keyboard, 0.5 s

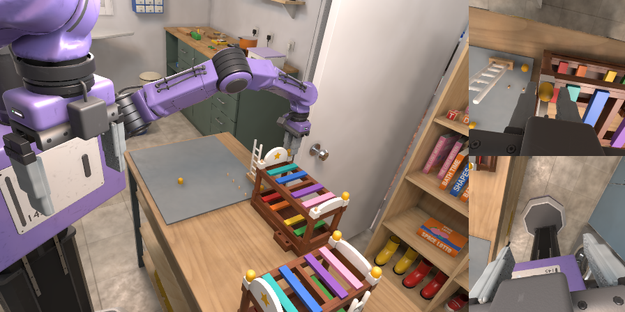R -167 249 306, 0 100 0, -50 0 -87, 94. L 261 564 959, 0 100 0, 52 0 -85, 30. Base. Camera 793, 5 54 84, 100 -10 0

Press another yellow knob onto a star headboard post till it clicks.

L> r7
